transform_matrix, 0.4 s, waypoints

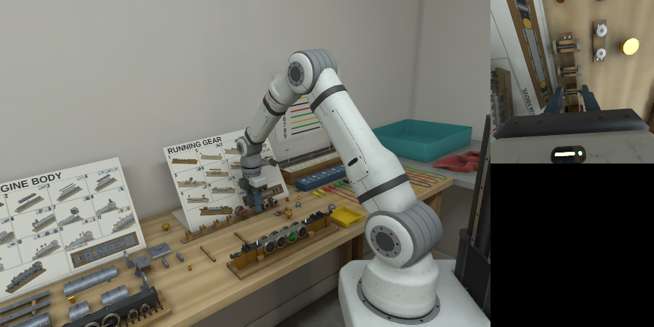R 405 -411 892, -1 1 -100, -62 79 1, 37. Base. Camera 289 590 1403, 13 -94 -33, -99 -11 -9
matrix: -0.786 -0.618 -0.005 0.405 -0.618 0.786 0.006 -0.411 0.001 0.008 -1.000 0.892; gripper: 0.037
base: 0.000 0.000 0.000

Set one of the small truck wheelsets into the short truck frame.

matrix: -0.787 -0.618 -0.004 0.405 -0.618 0.786 0.005 -0.404 0.000 0.006 -1.000 0.932; gripper: 0.001
